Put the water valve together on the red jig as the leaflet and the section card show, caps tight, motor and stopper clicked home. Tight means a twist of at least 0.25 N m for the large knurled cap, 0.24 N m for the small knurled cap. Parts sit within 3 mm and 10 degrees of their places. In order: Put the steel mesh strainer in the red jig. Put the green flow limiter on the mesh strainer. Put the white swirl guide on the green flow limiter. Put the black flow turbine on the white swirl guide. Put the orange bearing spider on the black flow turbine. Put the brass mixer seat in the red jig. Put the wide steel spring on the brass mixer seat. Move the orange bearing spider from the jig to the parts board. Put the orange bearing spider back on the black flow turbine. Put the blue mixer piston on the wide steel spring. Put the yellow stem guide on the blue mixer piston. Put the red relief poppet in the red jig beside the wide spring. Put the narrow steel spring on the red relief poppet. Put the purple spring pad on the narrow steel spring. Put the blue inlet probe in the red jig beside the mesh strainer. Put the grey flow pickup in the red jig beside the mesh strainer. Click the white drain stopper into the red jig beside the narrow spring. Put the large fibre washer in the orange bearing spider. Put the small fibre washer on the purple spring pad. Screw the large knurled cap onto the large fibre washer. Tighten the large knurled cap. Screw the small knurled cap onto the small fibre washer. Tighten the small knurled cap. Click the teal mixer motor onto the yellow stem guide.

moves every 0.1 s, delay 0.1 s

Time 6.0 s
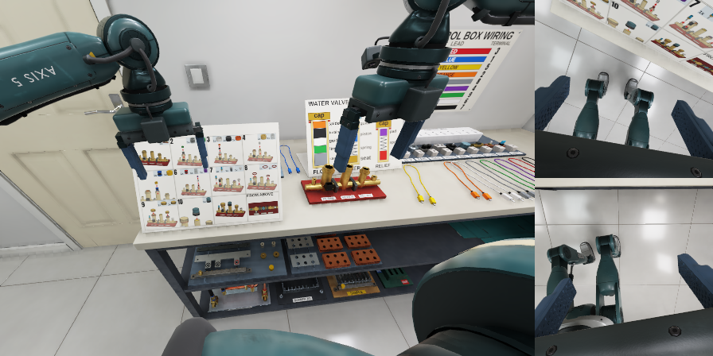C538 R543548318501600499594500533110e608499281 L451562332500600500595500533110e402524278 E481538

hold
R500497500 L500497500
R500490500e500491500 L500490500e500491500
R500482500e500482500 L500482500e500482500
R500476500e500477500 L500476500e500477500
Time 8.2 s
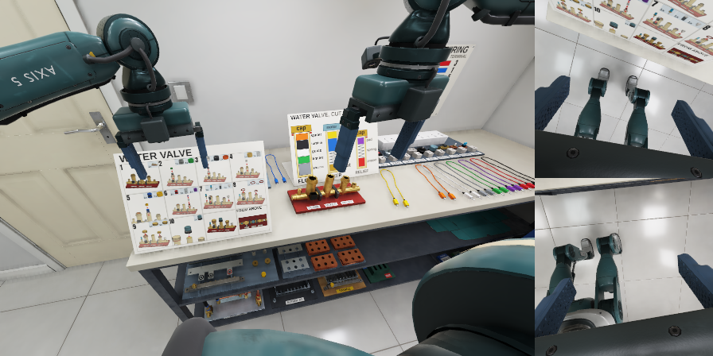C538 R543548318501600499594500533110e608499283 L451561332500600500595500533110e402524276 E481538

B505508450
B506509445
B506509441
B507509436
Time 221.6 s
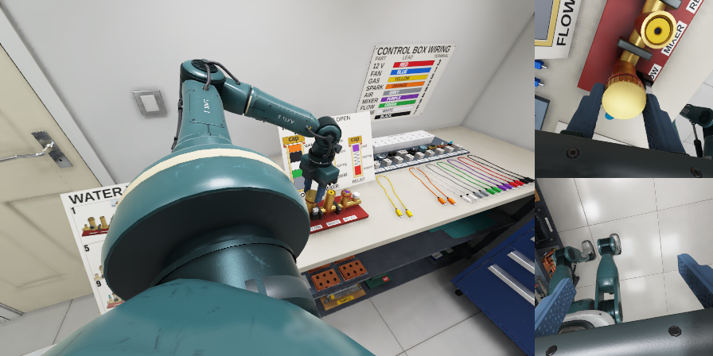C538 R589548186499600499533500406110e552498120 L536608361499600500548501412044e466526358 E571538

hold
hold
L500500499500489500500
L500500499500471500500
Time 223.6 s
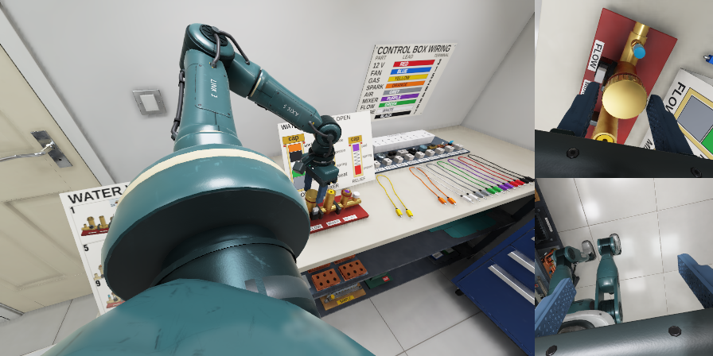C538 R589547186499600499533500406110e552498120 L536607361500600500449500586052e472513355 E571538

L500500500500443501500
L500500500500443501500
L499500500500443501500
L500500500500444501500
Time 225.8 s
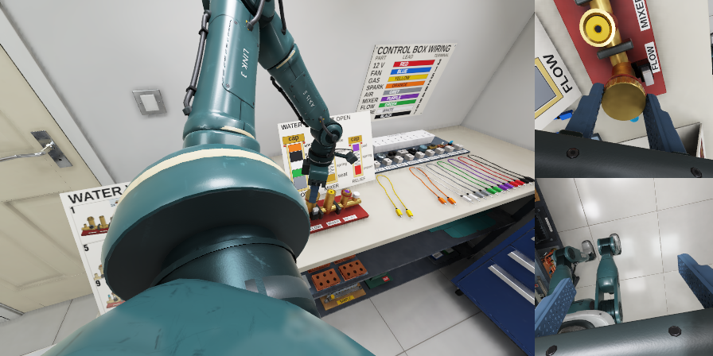C538 R589547186499600499533500406110e552498120 L536607361500600500475500403043e490495345 E571538

L500500500500546499500
L500500500500553499500
L500500500500556499500
L501500501500556499500
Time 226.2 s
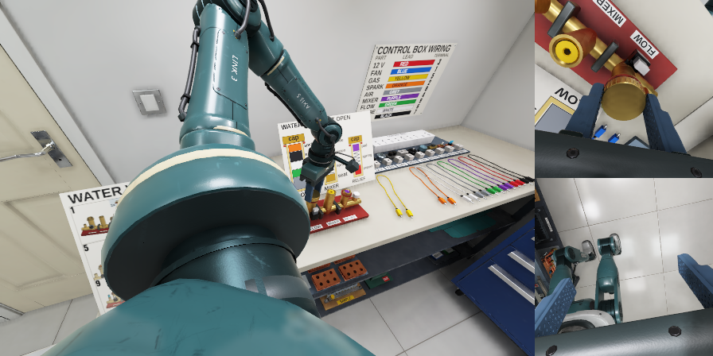C538 R589547186499600499533500406110e552498120 L536607361500600500424500435043e483499349 E571538

L501500501500557499500
L501500501500557499500
L501500501500557498500
L501500501499557498500
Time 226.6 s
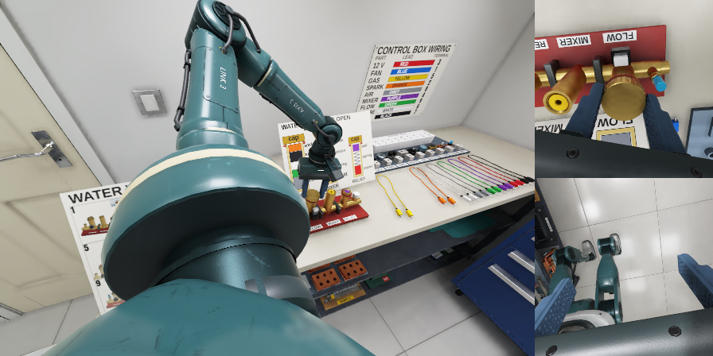C538 R589547186499600500533500406110e552498121 L536607361499600500401499512043e477506353 E571538

L501500501499557498500
L501500501500557498500e491511504
L502500501500557498500
L502500500499557499500
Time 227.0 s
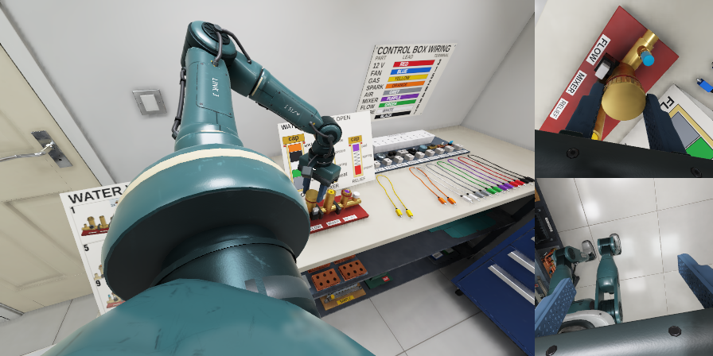C538 R589548186499600500533500406110e552498121 L536607361499600500443499582043e472513355 E571538

L502500500499557499500
L502500500499557498500
L502499500499556498500
L502499500499557499500e496507501
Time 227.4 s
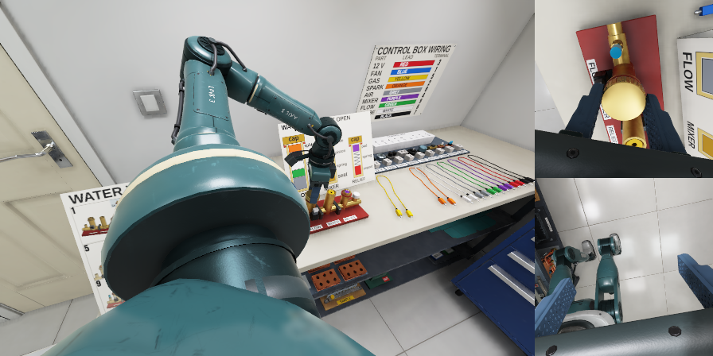C538 R589548186499600499533500406110e552498120 L536608361499600501522499598043e469518356 E571538

L502499500499557499500
L502499500499557499500
L502499500499557499500
L502499500500557499500
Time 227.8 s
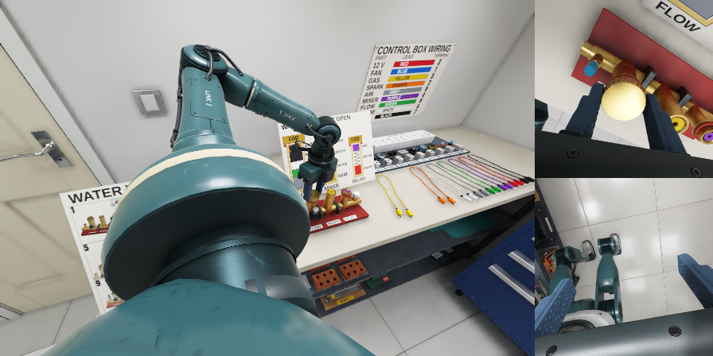C538 R589547186499600499533500406110e552498120 L536607361500600500587500549043e468521357 E571538

L502499500500557499500e499505501
L502499500500557499500
L502499500500556499500
L501499500500555499500
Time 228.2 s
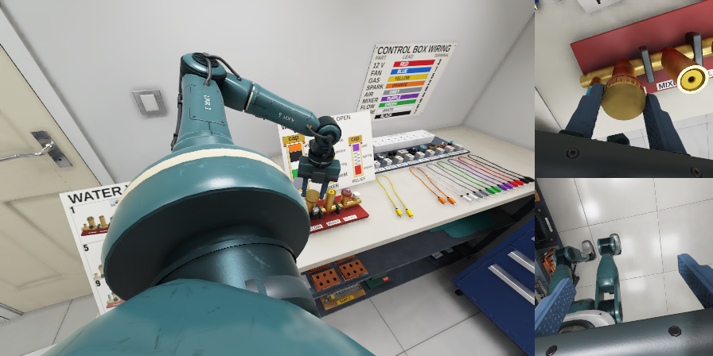C538 R589547186499600499533500406110e552498120 L536607361499600500595501469043e467524357 E571538

L501499500499549499500
L501499500499540499500
L501499500499524499500
hold
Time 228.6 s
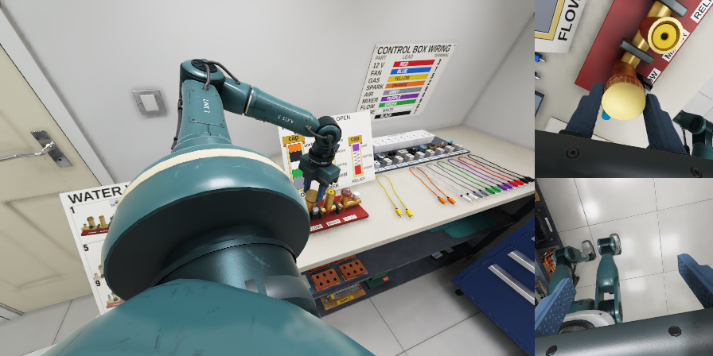C538 R589547186499600499533500406110e552498120 L536607361499600500552501414043e466526358 E571538

hold
hold
L501499500500500499510
L501499500500500499509
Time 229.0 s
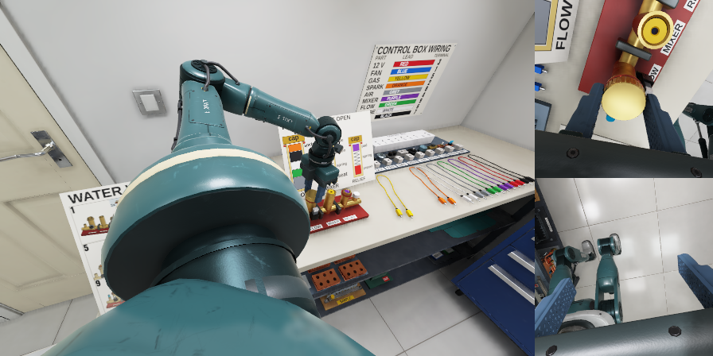C538 R589547186499600499533500406110e552498120 L536607361499600500545501411043e466526358 E571538

hold
hold
L500501500499490500500
L500501500499472500500e502497500
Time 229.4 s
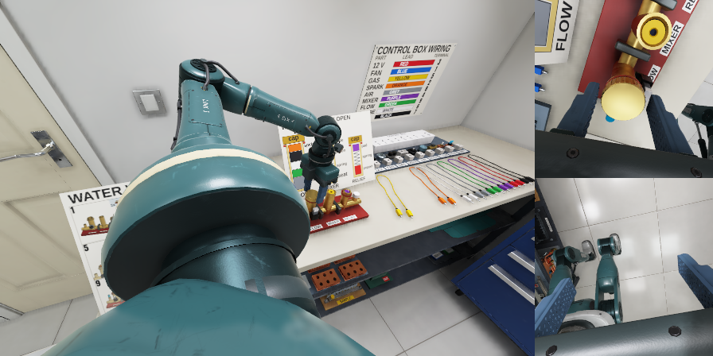C538 R589547186499600499533500406110e552498120 L536607361500600500546500411052e465526358 E571538

L500500500500456501500
L500500500500448501500
L500500499500446500500
L500500500500445500500
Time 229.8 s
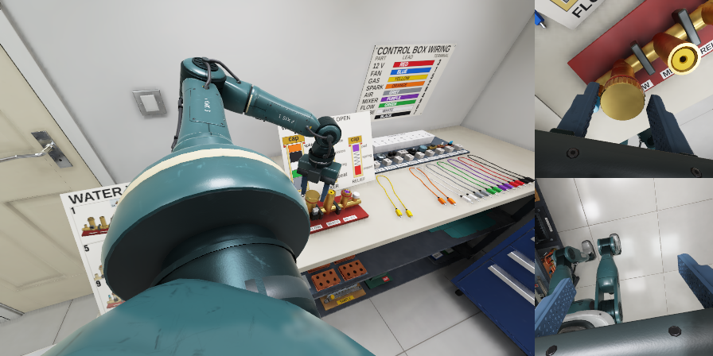C538 R588548186499600499533500406110e552498120 L536608361500600500590500457052e466525358 E571538

L500500500500445501500e503493499
L500500500500444501500
L500500500500444500500
L500500500500445500500
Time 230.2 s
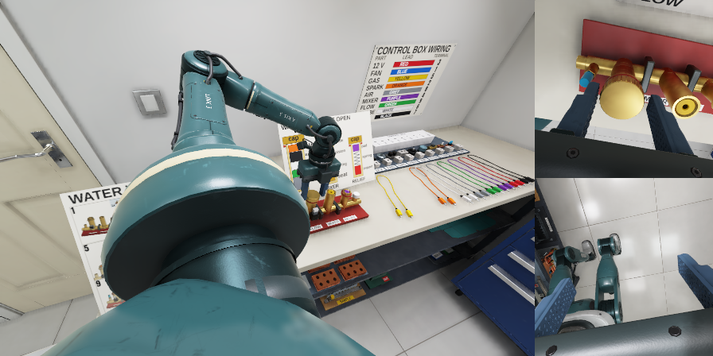C538 R589548186499600499533500406110e552498120 L536608361500600500593500536052e467522357 E571538

L500500500500445500500
L500500500500445501500
L500500500500444501500e506490498
L500500500500444500500
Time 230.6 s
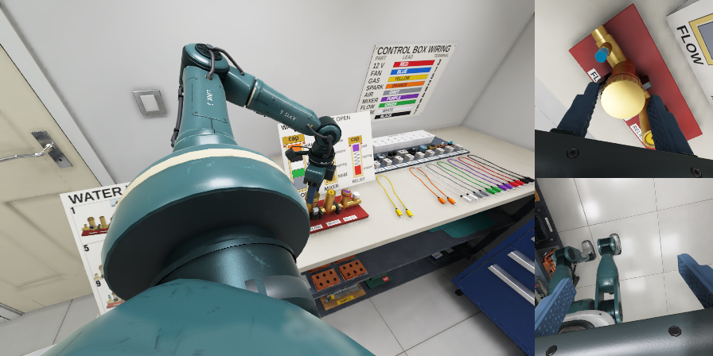C538 R589548186499600499533500406110e552498120 L536608361500600500539500592052e468520357 E571538

L500500500500444500500
L500500499500445501500
L500500500500445501500
L500500500500444500500
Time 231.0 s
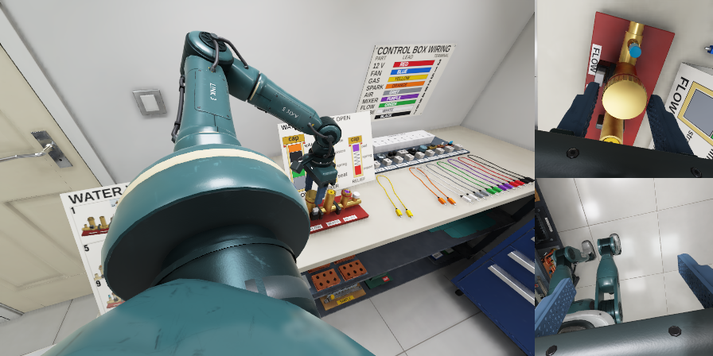C538 R589548186499600499533500406110e552498120 L536608361500600500460500591052e471515356 E571538

L499500500500444500500e509485495
L499500500500445501500
L500500500500445501500
L500500500500444501500
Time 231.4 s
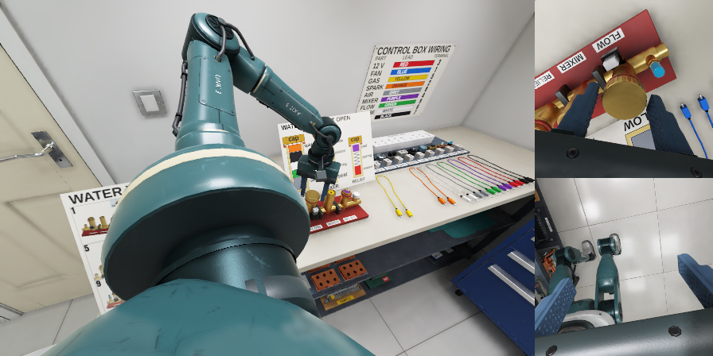C538 R589548186499600499533500406110e552498120 L536608361500600500406500533052e474510354 E571538

L500500500500451501500
L500500500500464500500
L500500500500479500500
L500500500500491500500
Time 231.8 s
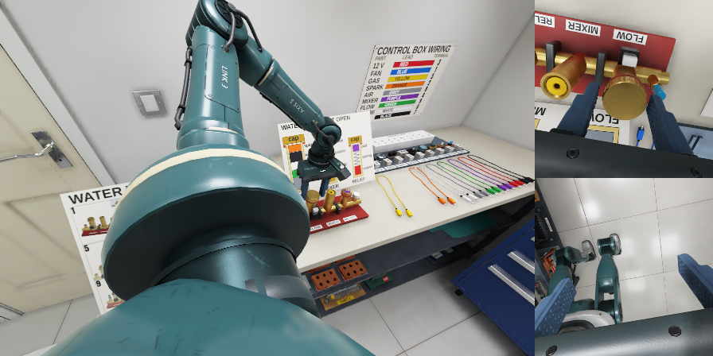C538 R588548186499600499533500406110e552498120 L536608361500600500404500472052e478505352 E571538

hold
hold
L500500500500501500482
hold
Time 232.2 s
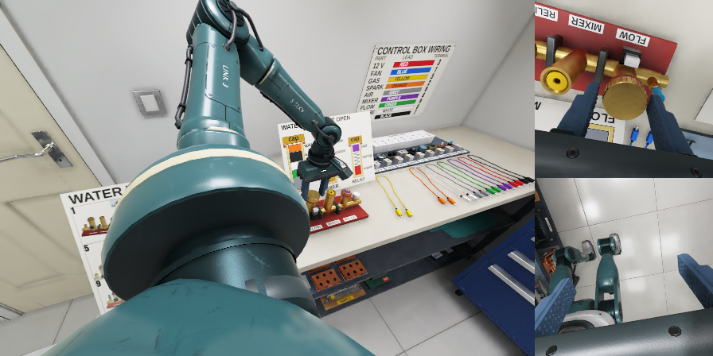C538 R589548186499600499533500406110e552498120 L536608361500600500405500467052e479504351 E571538

L500500500500500500500
hold
hold
hold
L501500500500515500500
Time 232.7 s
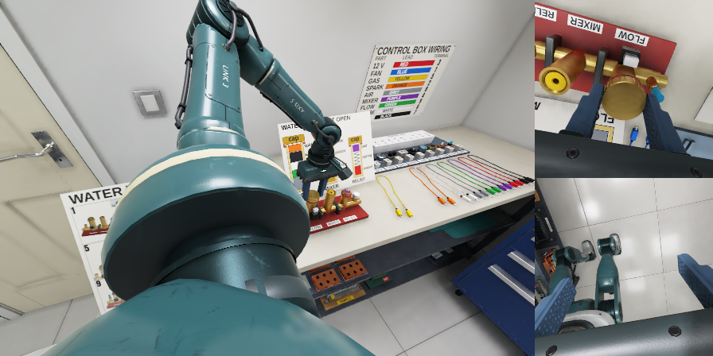C538 R589548186499600499533500406110e552498120 L536608361500600500405500468043e479504352 E571538

L501500500500531499500
L501500500500544499500
L501500500500550499500
L501500500500553499500
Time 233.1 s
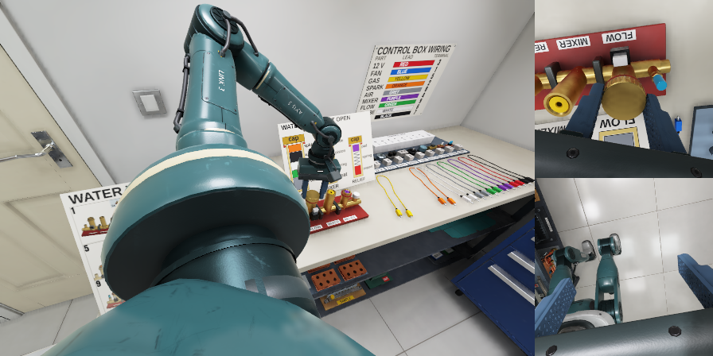C538 R589548186499600499533500406110e552498120 L536608361499600500401499515043e476507353 E571538

L501500500500554499500
L501500500499555498500
L501500500499555498500
L501500500499554498500e493510502
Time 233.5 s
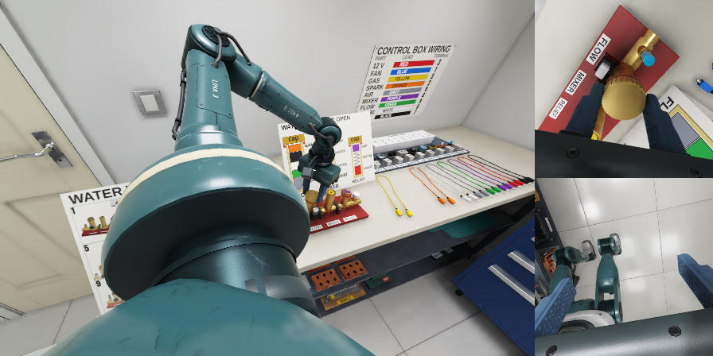C538 R589548186499600499533500406110e552498120 L536608361499600500441499581043e472513355 E571538

L501500500499554499500
L501500500499555499500
L501500500499555499500
L501500500499554499500
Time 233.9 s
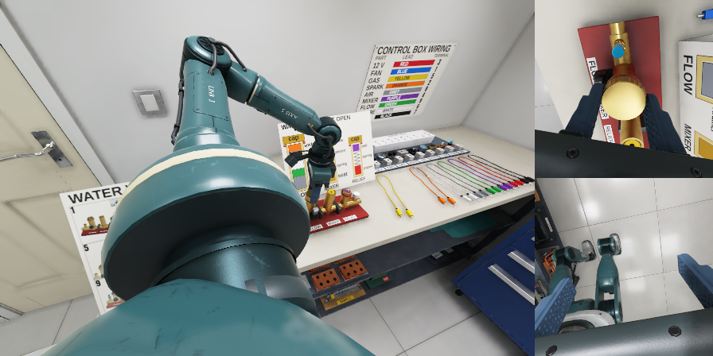C538 R589547186499600499533500406110e552498120 L536608361499600500517500599043e470517356 E571538

L501500500499554499500
L501500500499555499500e497505501
L501500500499555499500
L501500500500554499500
